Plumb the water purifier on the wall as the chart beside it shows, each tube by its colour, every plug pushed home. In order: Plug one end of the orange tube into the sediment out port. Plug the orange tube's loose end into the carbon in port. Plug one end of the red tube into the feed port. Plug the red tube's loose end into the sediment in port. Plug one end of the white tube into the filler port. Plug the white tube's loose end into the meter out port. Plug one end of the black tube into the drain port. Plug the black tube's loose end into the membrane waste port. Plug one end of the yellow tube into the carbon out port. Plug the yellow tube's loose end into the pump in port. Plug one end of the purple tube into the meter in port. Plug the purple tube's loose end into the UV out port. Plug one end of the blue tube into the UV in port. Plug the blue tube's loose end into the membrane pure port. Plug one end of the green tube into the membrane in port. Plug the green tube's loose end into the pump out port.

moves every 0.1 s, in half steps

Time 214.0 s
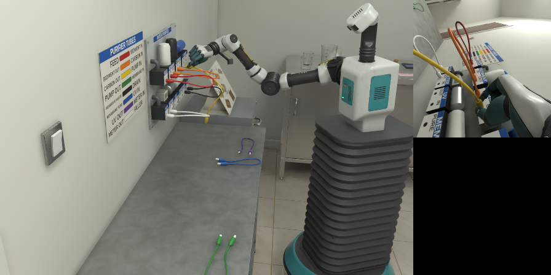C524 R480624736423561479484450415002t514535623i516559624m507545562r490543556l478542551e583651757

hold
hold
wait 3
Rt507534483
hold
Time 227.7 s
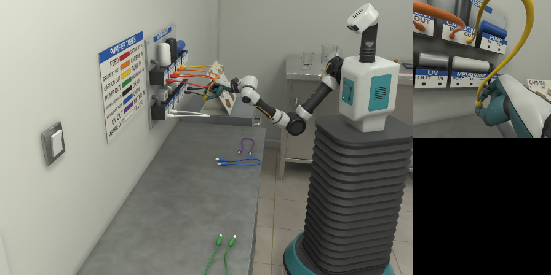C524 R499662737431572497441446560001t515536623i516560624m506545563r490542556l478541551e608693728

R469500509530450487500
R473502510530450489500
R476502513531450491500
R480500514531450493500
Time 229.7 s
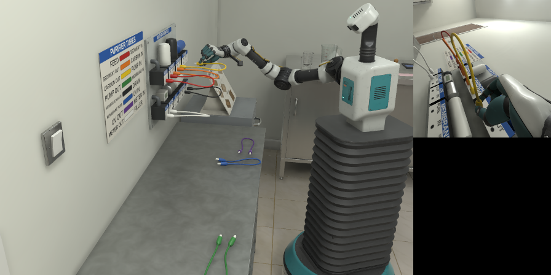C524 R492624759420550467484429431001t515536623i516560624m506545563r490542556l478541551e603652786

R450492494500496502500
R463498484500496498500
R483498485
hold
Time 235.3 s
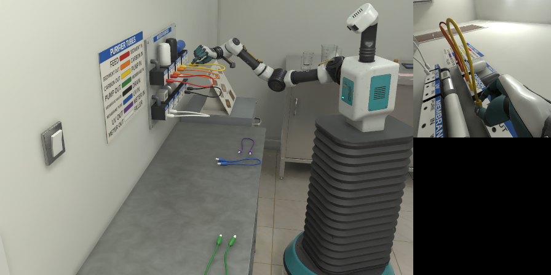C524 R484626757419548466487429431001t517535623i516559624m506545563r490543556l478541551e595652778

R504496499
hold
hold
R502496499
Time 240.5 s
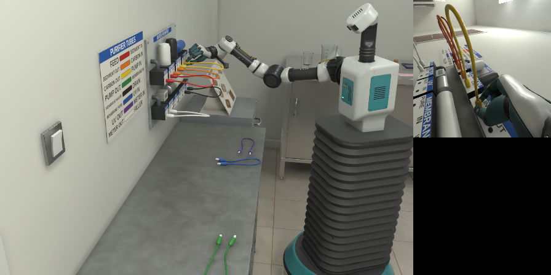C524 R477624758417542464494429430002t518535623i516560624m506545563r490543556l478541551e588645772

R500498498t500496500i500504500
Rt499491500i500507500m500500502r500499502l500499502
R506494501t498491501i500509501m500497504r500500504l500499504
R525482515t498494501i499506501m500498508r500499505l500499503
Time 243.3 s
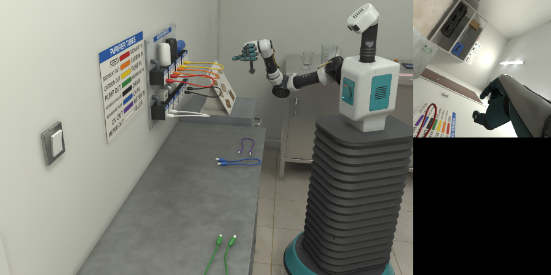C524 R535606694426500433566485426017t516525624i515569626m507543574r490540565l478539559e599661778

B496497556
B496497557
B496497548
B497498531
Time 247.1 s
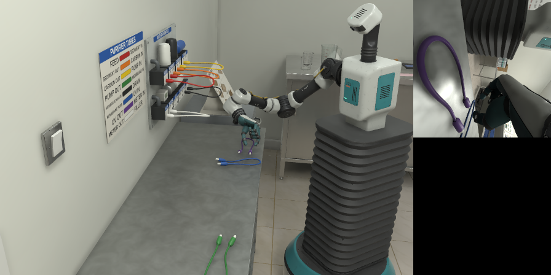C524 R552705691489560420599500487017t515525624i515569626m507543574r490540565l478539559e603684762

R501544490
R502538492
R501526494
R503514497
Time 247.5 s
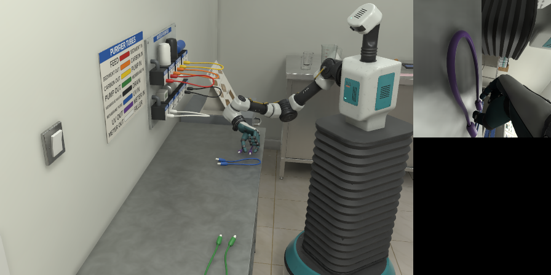C524 R552713689489559420599500487017t515525624i515569626m507543574r490540565l478539559e605687758

hold
hold
Ri500499500
Rt500507498i501492498
Rt501517496i502483495m500500497r500501498l501500498
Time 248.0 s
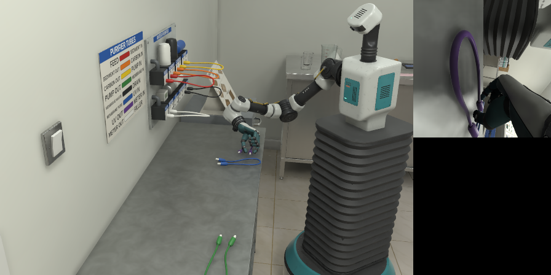C524 R552713689489560420599500486010t515528623i516564624m507543573r490540565l478539559e605688758

Rt502525492i504476491r500500497
Ri503482493m500500497r500500497l501500497
Rt501511497i501489497m500500497r500500497
Rt501509498i501491498m500500497r500500497l501500498
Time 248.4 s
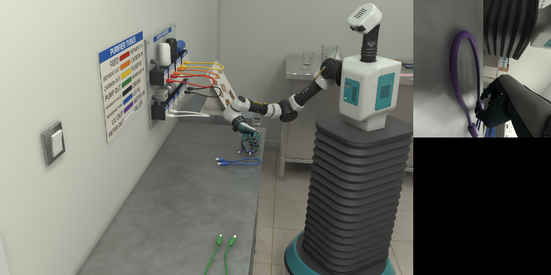C524 R552713689489560420599500486003t515534623i516559624m507544569r490540562l479539556e605688758

Rt502518493i503482493m500500497r500500497l500500498
Rt503521492i504480491m500500497r500500497l500500498
Rt503524490i504477489m500500497l500500498
Rt504527487i505473486m500500497r500501498l500501498
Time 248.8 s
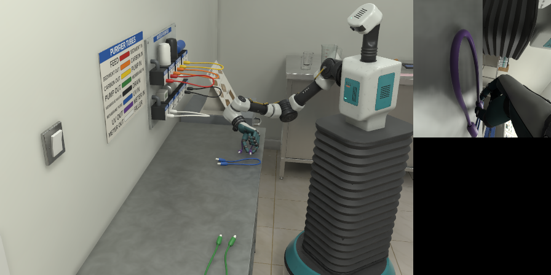C524 R552713689489559420599500487002t515535623i519559624m507544565r490540559l479540553e605688758

Rt504530486i503471484l500501498
Rt506533484i505468482m500501498
Rr500501499l500501499
R502496499l500501499
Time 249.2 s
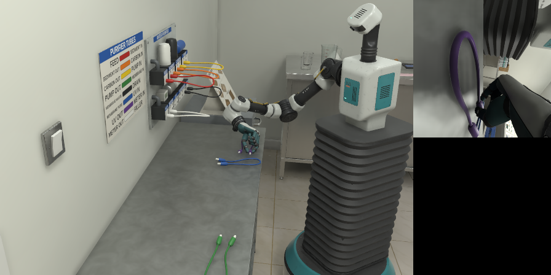C524 R552713689489560420599500486002t515535623i516559624m507545563r490541557l478541552e605688758

Rr500501499
hold
hold
Rr499502499
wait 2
R498468500
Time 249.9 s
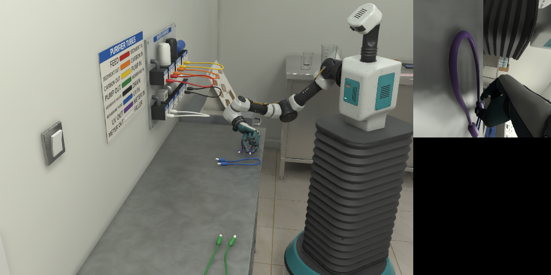C524 R552713689489560420599500486002t515535623i516559624m507545563r490543556l478542551e605688758

R493438502502502500500
R487410511506510501500
R479404519512520503500
R464428528521534505500
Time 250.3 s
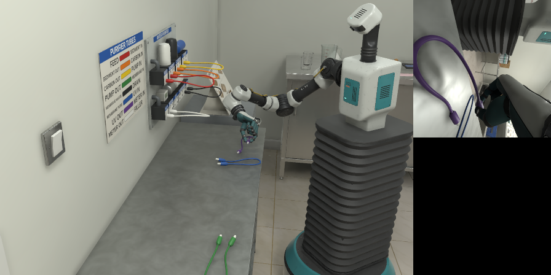C524 R548698692483563424598502479002t515535623i516559624m507545563r490543556l478542551e601680765

R449460537528546505500
R440478541527554509500
R434480541524556512500
R432472532516558517500
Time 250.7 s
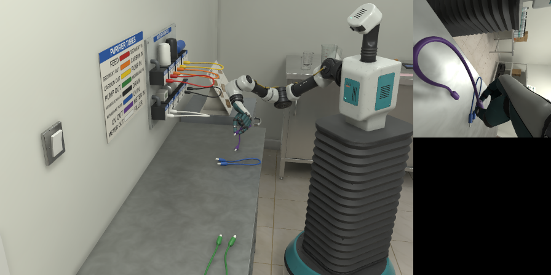C524 R535692700456573448584514448002t515535623i516559624m507545563r490543556l478542551e600674772

R431460522507558520500
R434442500494556523500
R439426480481552526500
R448408460468546527500
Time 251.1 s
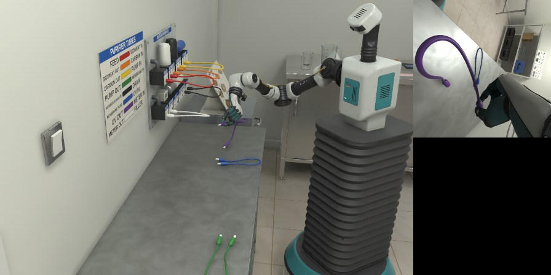C524 R520681702429564470555522419002t515535623i516559624m507545563r490543556l478542551e600673773

R457396448460540527500
R471390445452534525500
R482396450448530520500
R489412462444528510500
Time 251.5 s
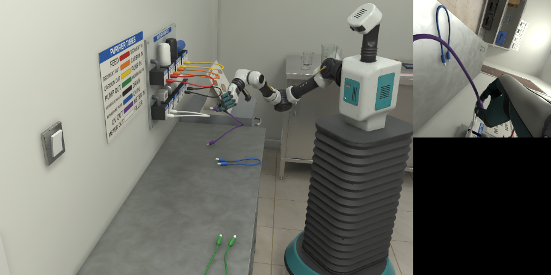C524 R512660692414543473530499404002t515535623i516559624m507545563r490543556l478542551e600678767

R491438477444526500500
R493478496448526487500
R494512509451524473500
R492548523456524462500
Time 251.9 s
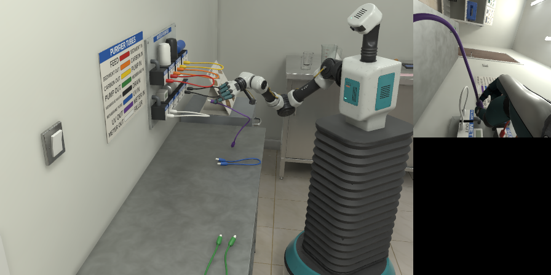C524 R510654691413542474509462408002t515535623i516559624m507545563r490543556l478542551e603683765

R492568531461522457500
R497568534463520460500
R502548532463518466500
R493494521468512488500
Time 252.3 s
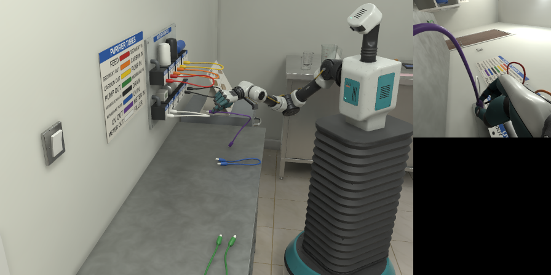C524 R509668697424558472483440422002t515535623i516558624m507545563r490543556l478542551e610684770

R475450508475506508500
R441456504488502514500
R413490501496502507500
R403508494499500504500
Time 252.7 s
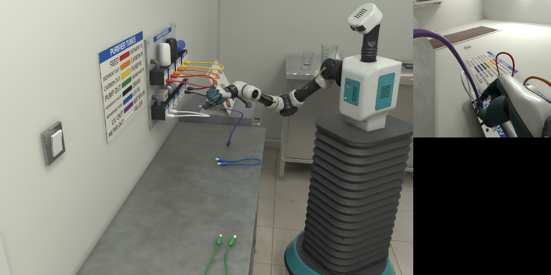C524 R498662699421552468483431430002t515535623i516558624m507545563r490543556l478542551e605683765

R408508487500496502500
R420502488
R430498492500496502500
R444494494
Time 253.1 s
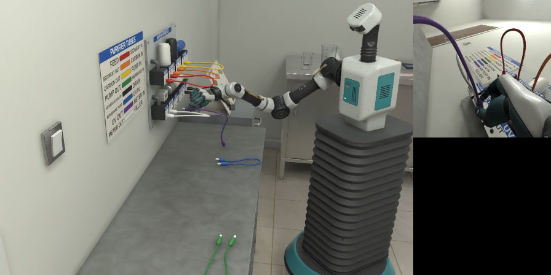C524 R479664697421551466486430430002t515535623i516558624m507545563r490543556l478542551e593680752

R455492497
R478492498500500500500
hold
hold
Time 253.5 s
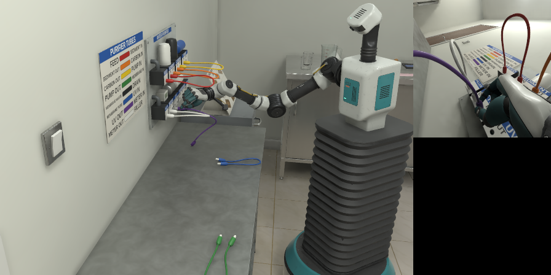C524 R473663696421550465486430430002t515534623i516558624m507545563r490543556l478542551e588677747

R504496499
hold
hold
hold
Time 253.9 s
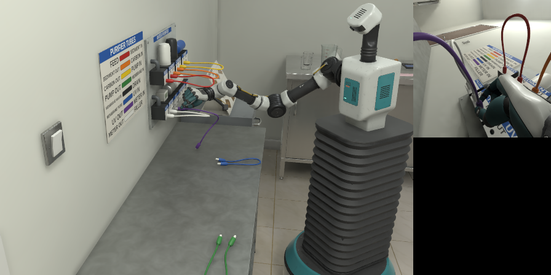C524 R473663696421550465486430430002t515534623i516558624m507545563r490543556l478542551e588677747

hold
hold
hold
hold
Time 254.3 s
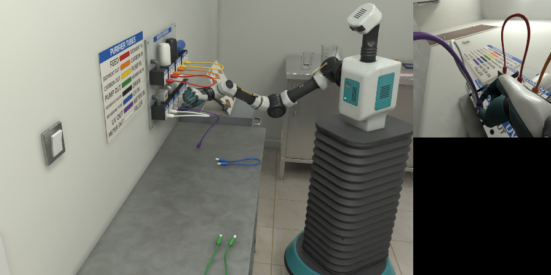C524 R473663696421550465486430430002t515534623i516558624m507545563r490543556l478542551e588677747

hold
Rt505534483
hold
hold
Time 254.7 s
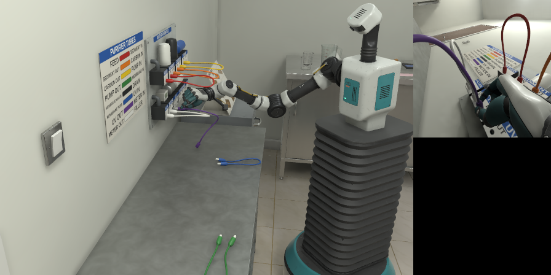C524 R473663696421550465486430430002t515534623i516558624m507545563r490543556l478542551e588677747

hold
hold
hold
hold
hold
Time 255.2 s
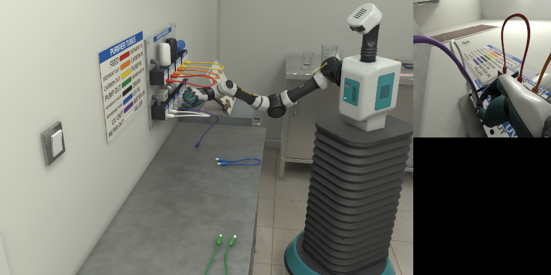C524 R473663696421550465486430430002t515534623i516558624m507545563r490543556l478542551e588677747

hold
R496494499
R490494498
R490494498
R492496500
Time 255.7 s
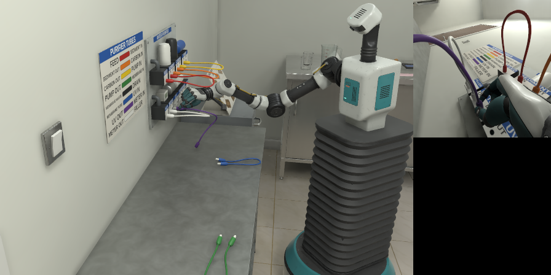C524 R471663696421550465486430430002t515534623i516558624m507545563r490543556l478542551e587676746

R494494500
R496494501
R496496501
R496496499500502502500
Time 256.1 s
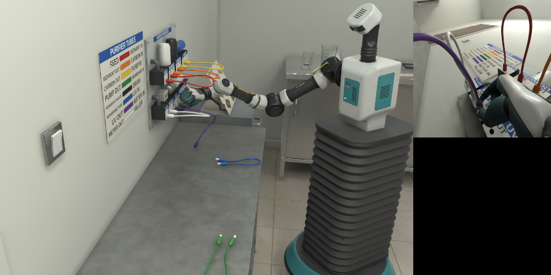C524 R469663697421550465486430430002t516534623i516558623m507545563r490543556l478542551e585675745

R496496499500504502500
R496498499
hold
hold
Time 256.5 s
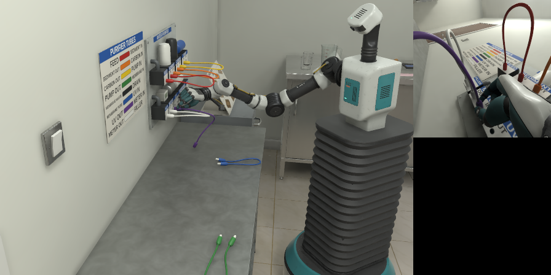C524 R469663696420550466486429431002t516534623i516558623m507545563r490543556l478542551e585675744

hold
hold
R494496500
R491496502
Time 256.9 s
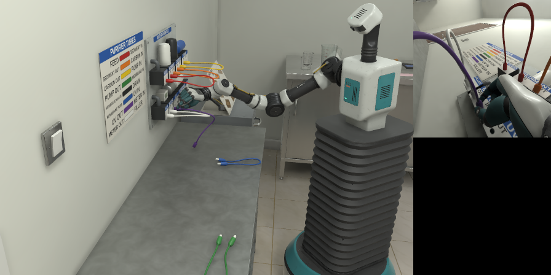C524 R468663696420550466486429431002t516534623i516558623m507545563r490543556l478542551e585675744

R489498501
R489498503
R489498503
R486500505
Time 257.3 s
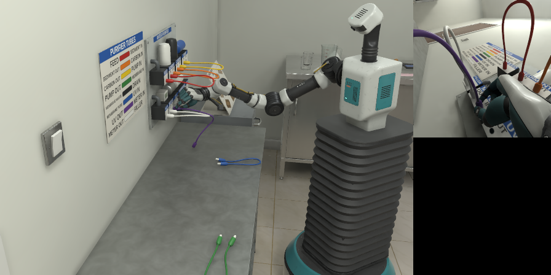C524 R467663697420549466486429431002t517534623i516558623m507545563r490543556l478542551e584673743

R484500504
R484500504
R484502504
R491502502
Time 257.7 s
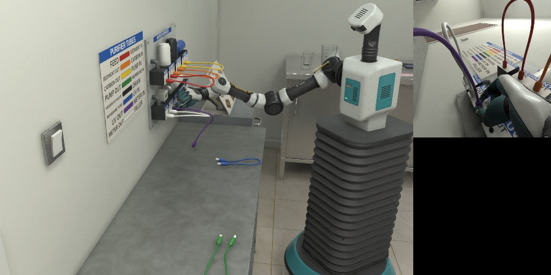C524 R466663697420549465486429431002t518534623i516558623m507545563r490543556l478542551e583672743

R498500501
R502500499
R507500498
R511498497
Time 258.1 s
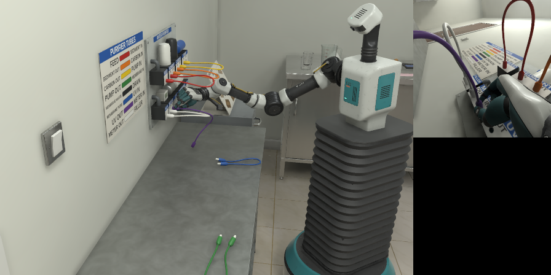C524 R466663697420549466486429431002t517534623i516558623m507545563r490543556l478542551e584673743

hold
hold
hold
hold
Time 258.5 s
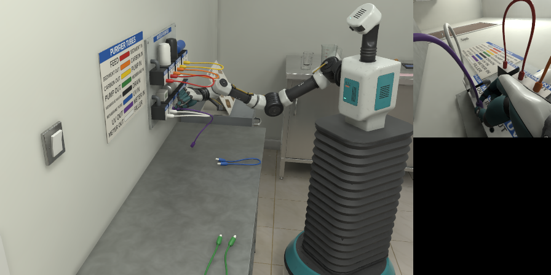C524 R467663697420549466486429431002t516534623i516558623m507545563r490543556l478542551e584674743

R502496499t502519493i503483493
R500496500t501500500i500499500
Rt500498500i500502500
R500496500t500496500i500504500
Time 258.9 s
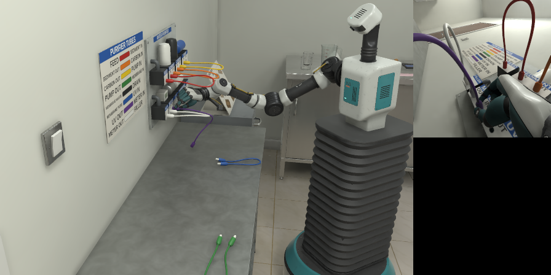C524 R467663697420549466486429431005t516532624i516560624m507545563r490543556l478542551e584673743

Rt500493500i500507501m500500502r500499502l500499501
R504494501t499493500i499509501m500497504r501496504l500499503
R521488514t499495501i499505501m500498507r500499505
R543480527500502500500t499498501m500499507r500499503l501498506
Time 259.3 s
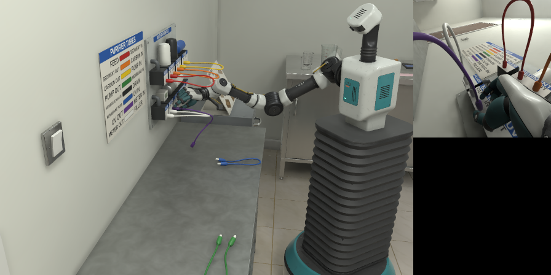C524 R467662698420550466485429431015t515525624i515568625m507542567r490540560l478540554e585674745

R568482534501502496500m499501506r500501504l501500503
R578494532502502490500l500501503
R559524544510504476500r500501503l500500502
R529552557517508459500m500501502r500500502
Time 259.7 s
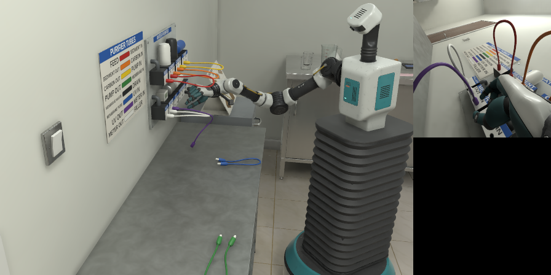C524 R480663707424557470478433429016t515524625i515569625m506543573r490542564l478540558e594677759

R506568549515516448500i500500501
R498574531512522445500r500499501l501500501
R499572506509526447500r500499501l501500501
R502564490507528446500
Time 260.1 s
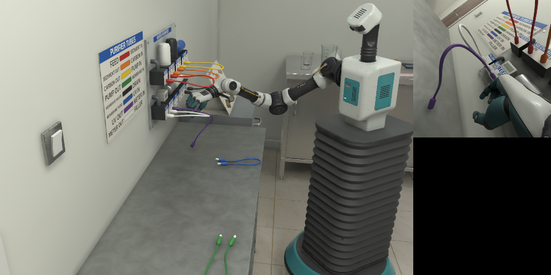C524 R481680715447584485447454429017t515524625i515569626m506544574r490541565l479539559e591677755

R510556478506530450500i500500499
R511550474505532454500
R507548473506528460500
R497542472505522470500
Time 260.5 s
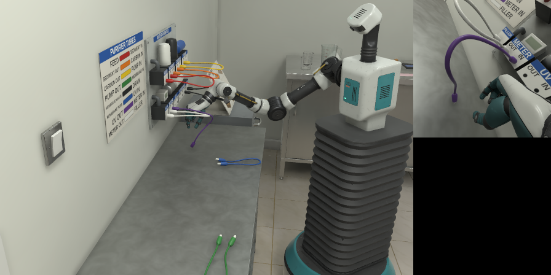C524 R483692711476597497422479442017t515524625i515569625m506544574r490540566l479539560e586678738

R487536476504512484500
R482530483
R487516493
R497502497
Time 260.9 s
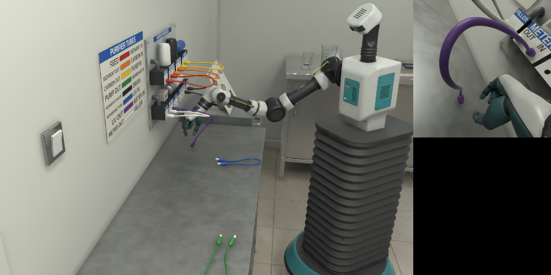C524 R480699707484599500417486446017t515524625i515569625m506544574r490540566l479539560e584676730

hold
hold
R510510486
R515524473501500502500
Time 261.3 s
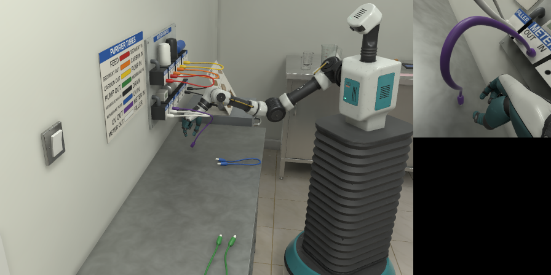C524 R481700706483599500417486446017t515524625i515569625m506544574r490540566l479539560e584677729

R519532466
R519526468501500502500
R516522471
R513514481
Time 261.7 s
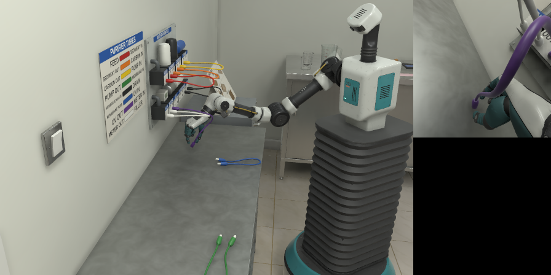C524 R484707700482598501418485445017t515524625i515569625m506544574r490540566l479539560e588681726

R509506488
hold
hold
hold
R500496500t500504499i500498500
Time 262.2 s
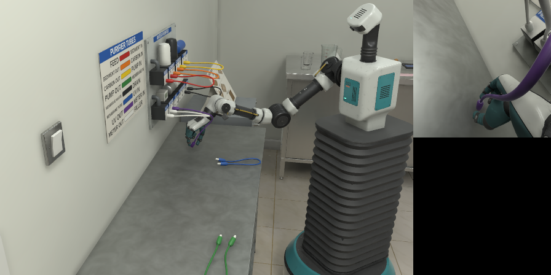C524 R485708698482598500418485445017t515524624i515569625m506544574r490540566l479539560e589682725

R500494500t501514497i501489498m500500497r500500498l500500498
Rt500505500i500496500m500499500r500500501l500499500
Rt500499500i499500500m500500501r500500501
Rt501509497i501490497m500500499r500500499l500500499
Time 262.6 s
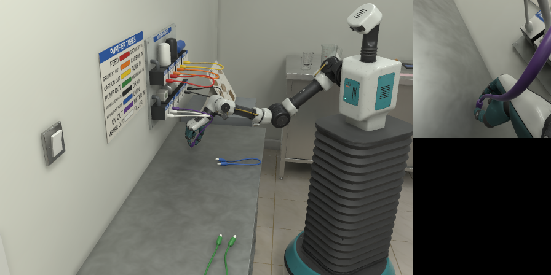C524 R484708698482598500418485445008t515530624i515564625m506543574r490540566l479538559e589682725

Rt503523491i504477491m500500497r500500497l501500497
Rt500498501i500504501m500500501r500500501l500500501
Rt500504499i500496499m500500501r500500501l500500501
Rt501514496i501486495m500500498r500501498l500501499
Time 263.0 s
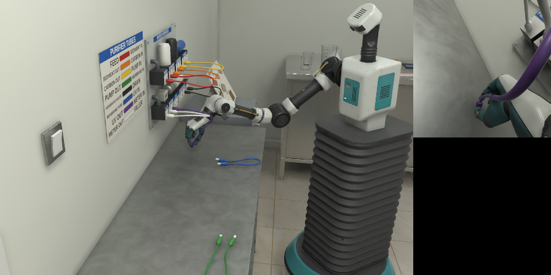C524 R484708699482598500418485445003t515534623i516561624m506543573r490540565l479539559e589682725

Rt503523491i504476490r500500497
Rt504530486i506470485m500500497r500500497l501501497
Rt504531485i506470484m500500497r500500497l501501498
Rt504534483i507468483m500500497l501501498
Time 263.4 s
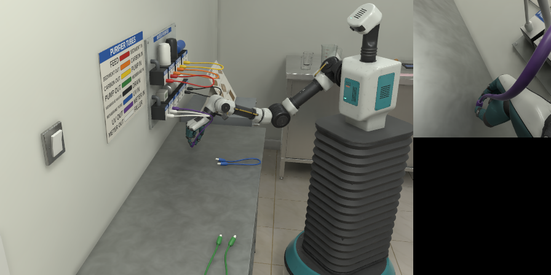C524 R484708699482598500418485445001t516535623i516559624m506544569r490541561l479540555e589682725

Rm500500497r500500497l500500498
Ri507467482m500500497l500500498
Rm500500497r500501497l500500498
hold
Rm500501498l500501498
Rm500501498r499501499
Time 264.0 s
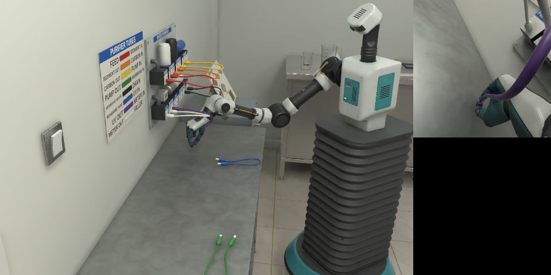C524 R484708699482598500418485445001t515535623i516559624m507545564r490542557l479541551e589682725

hold
hold
R511470507
R520442518500498502500
R527418534503492511500
